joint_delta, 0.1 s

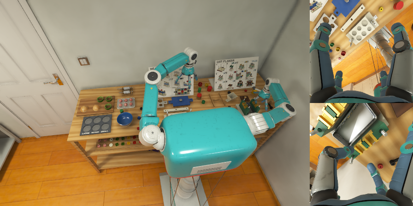R joints 22 69 -13 61 70 -90 76, 397 -669 138, -1 1 -100, -4 -100 -1, 40, tips 0 -27 123, 97 0 108, 0 26 123, -96 0 108. L joints 109 17 -71 60 -75 99 -23, 468 -37 417, 1 0 -100, 0 -100 0, 126, tips 0 73 123, 73 0 123, 0 -73 123, -73 0 123. Torso joints 598. Base. Camera -377 281 1211, 65 -7 -76, -14 -99 -4

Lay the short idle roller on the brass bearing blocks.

R500503502502502497500501t500500500i500500500m500500500r500500500 B500500500
